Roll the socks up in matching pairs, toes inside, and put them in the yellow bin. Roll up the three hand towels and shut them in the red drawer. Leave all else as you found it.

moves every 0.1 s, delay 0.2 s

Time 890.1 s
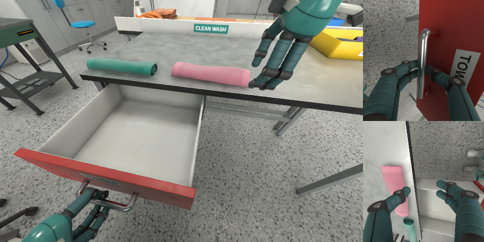C548 R543532314494597526479524405052t500465645i512534646m488534646e590429263 L453588265515571569515429569008t500511645i512486647m488486647e396513270 E512548

L499498497t500514500i500488500m500489499
L499498498t500512501i500493501m500492500
L499497497t500506500e493501493
L498491490t500501500e487502486
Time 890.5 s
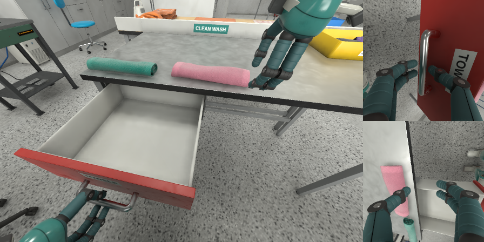C548 R543532314494596526479524405052t500465645i512534646m488534646e590429263 L453587263515571569515430570021t500518645i512480646m488481646e395513269 E512548

L496484484500501500500e483500482
L493480490498504497500e476487488
L492480499496506493500e472471499
L488479505495508492500e472457507
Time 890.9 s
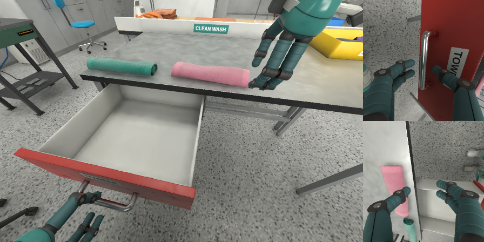C548 R543533314494596526479524405052t500465645i512534646m488534646e590429263 L452583259515571569515430570035t500527645i512475647m488475646e390514264 E512548

L484478508495509491500e469445506
L479478510494509491500e463434493
L476477513494508491500e463427484
L473470516493508491500
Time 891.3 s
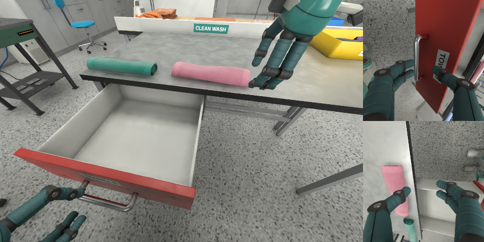C548 R543532314494596526479524405052t500465645i512534646m488534646e591429263 L447574260530573561516433573035t500526645i512475647m488475646e378496265 E512548

L474466517491508491500
L480466519489508491500
L487471519489508491500
L492483511493505495500
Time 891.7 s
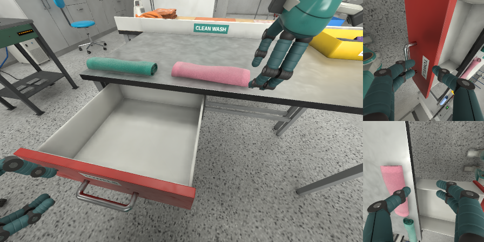C548 R543532314494597526479524405052t500465645i512534646m488534646e591429263 L437563265544575550516438577035t500526645i512475647m488475646e364461255 E512548

hold
hold
hold
L503497509499500501500t500505500i500495499m500495500
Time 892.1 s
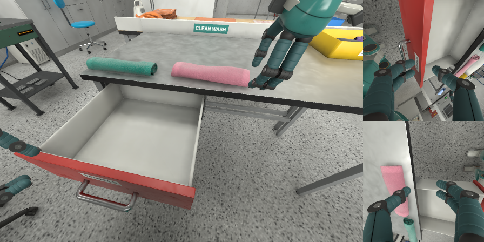C548 R543532314494597526479524405052t500465645i512534646m488534646e591429263 L432553271555575536518447583035t500526645i512475647m488475646e362446244 E512548

L506493517497500502500t500513500i500487499m500487500
L507490520496500502500t500521501i500479500m500479500
L508491520496500502500t500525500i500474500m500474500
L508493520497499502500t500524500i500475500m500476500
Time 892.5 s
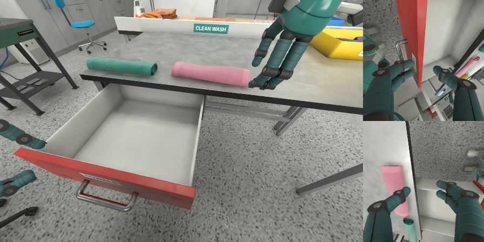C548 R543532314495596526479524405052t500465645i512534646m488534646e591429263 L433553274554576536518448584039t500529645i512473647m488473647e362445244 E512548

L509494520497499502500
L509494520497499503500
L509494520497499503500
L512493526496499504500i500499500
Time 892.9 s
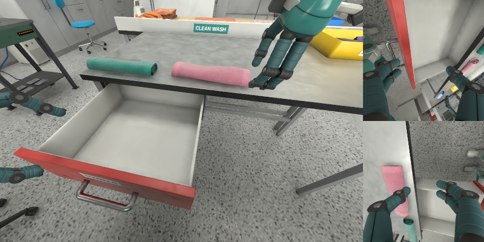C548 R543532314495596526479524405052t500465645i512534646m488534646e591429263 L437549284551580532519454587098t500558646i512443647m488443647e363444248 E512548

L516491535494498505500
L520490540494498506500e524490541
L523490541495498507500e525496539
L526492538495497508500e527500538
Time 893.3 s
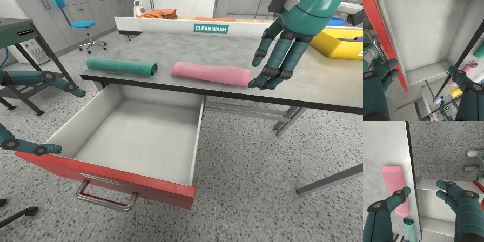C548 R543532314495596526479524405052t500465645i512534646m488534646e591429263 L442546296545585527520460590104t500561645i512440647m488441647e369442259 E512548

L528493536495497508500e532498539
L529493538496497508500e539494539
L529494538496498508500e543494537
L529492539497498507500e541494530
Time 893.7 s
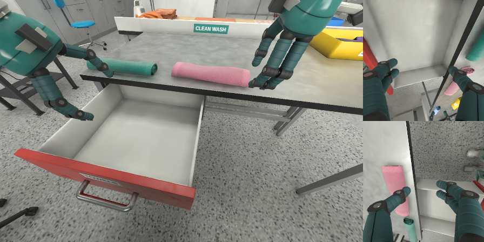C548 R543532314495596526479524405052t500465645i512534646m488534646e590429263 L452542311536591523521468593104t500561645i512440647m488441647e381440276 E512548

L527494538497498506500e540498527
L526493538498499505500e538501523
L527494538498499505500
L528493540499499505500
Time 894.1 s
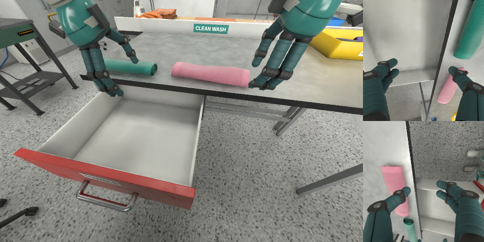C548 R543532314495596526479524405052t500465645i512534646m488534646e590429263 L465539330524595518521477595104t500561645i512440647m488441647e399438290 E512548

L527495539498499506500
L519496528
L509498512
hold
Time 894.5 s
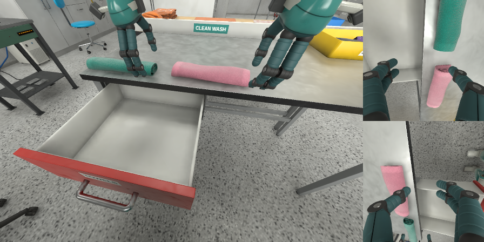C548 R543532314495596526479524405052t500465645i512534646m488534646e591429263 L477536346516598515522482596104t500561645i512440647m488441647e416442299 E512548

L499500500
Rt500499500i500501500m500501500 Lt500498500i500501500
R501501504t500491500i500510500m500509500 L502500502t500497500i500502500m500501500
R501501511499500500500t500482500i500518500m500518500 L506500504499500501500t500491501i500506501m500506501
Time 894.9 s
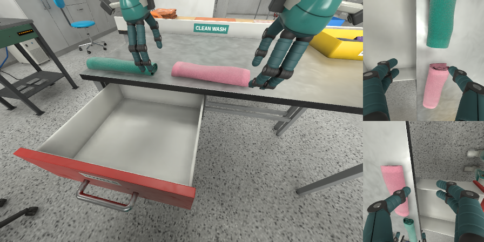C548 R543532314495596526479524405052t500465645i512534646m488534646e591429263 L480536349515598515522482596104t500561645i512440647m488441647e419443300 E512548

R501501518498500500500t500476500i500525500m500524500 L512501506t500497500i500502500m500502500e516503503
R502501524497500501500 L517502509499500500500t500492501i500507501m500507501e520505504
R503501527497500501500i500511500 L519501511499500500500t500501500i500502500m500501500
R503505526497500501500 L518504509498500501500t500493500i500507500m500506500
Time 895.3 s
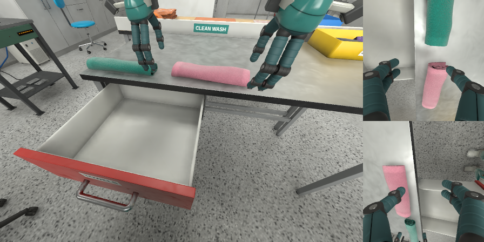C548 R543533319495597524479523405083t500449646i512549647m488549647e590431265 L482536351514598514522483596094t500555646i512443647m488444647e423445301 E512548

R501504526498500501500i500501500 L518503510t500505499i500497499m500497499
R501504524498500500500 L516503509499500500500
R501506522498500500500 L515504508499499500500
R501506521498500501500 L515505508499499500500
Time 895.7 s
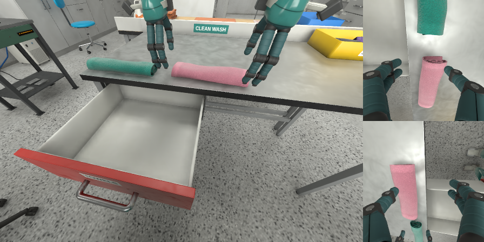C548 R544534329493598520479519404103t500440646i512560647m488559647e588439268 L489537355513598512522485597087t500552646i512448647m488447647e432449302 E512548

R502507519498500501500 L514505508499500501500i500499500
R501508517498500500500e486515508 L513505507499500501500
R500508516497500500500e484515508 L513506506499500500500
R500508515497501500500e484517507 L512507506499500500500
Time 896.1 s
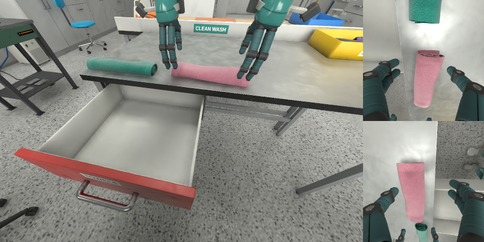C548 R544537340492598516479515403103t500439645i512560647m488559647e583448272 L497539359513599510521488597097t500558645i512443646m488443647e440454303 E512548

R500509513498501501500 L511508505499500500500
R500509511498500501500 L512508505499500500500
R499513510497500500500 L511512504
R498517509497500500500 L510515504499500500500
